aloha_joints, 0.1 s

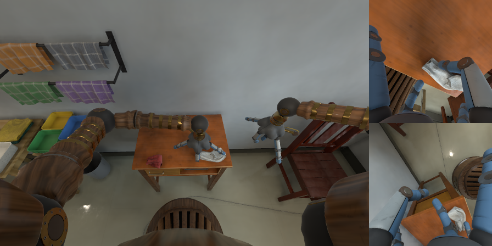R joints 76 92 -120 118 77 -62 -64, 512 -449 118, 0 0 -100, -32 95 0, 20, tips 0 -20 179, 145 0 158, 0 20 179, -146 0 157. L joints 21 61 -105 108 -121 82 82, 470 -94 49, -1 -6 -100, 99 -17 0, 62, tips 0 41 179, 145 0 158, 0 -41 179, -144 0 159. Torso joints 406. Base. Head 0 54. Camera 102 -12 861, 58 1 -81, 0 -100 -1
[0.370, 1.070, -1.837, 1.892, -2.118, 1.431, 1.436, 0.32, 0.000, 0.041, 0.179, 0.145, 0.000, 0.158, 0.000, -0.041, 0.179, -0.144, 0.000, 0.159, 1.321, 1.612, -2.096, 2.053, 1.342, -1.091, -1.121, 0.10, 0.000, -0.020, 0.179, 0.145, 0.000, 0.158, 0.000, 0.020, 0.179, -0.146, 0.000, 0.157, 0.406, 0.000, 0.000, 0.000, -0.002, 0.951]

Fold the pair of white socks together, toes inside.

[0.371, 1.066, -1.842, 1.888, -2.124, 1.424, 1.435, 0.32, 0.000, 0.041, 0.179, 0.146, 0.000, 0.158, 0.000, -0.041, 0.179, -0.147, 0.000, 0.157, 1.320, 1.612, -2.096, 2.053, 1.342, -1.091, -1.121, 0.11, 0.000, -0.020, 0.179, 0.146, 0.000, 0.158, 0.000, 0.020, 0.179, -0.146, 0.000, 0.157, 0.406, 0.000, 0.000, 0.000, -0.002, 0.951]
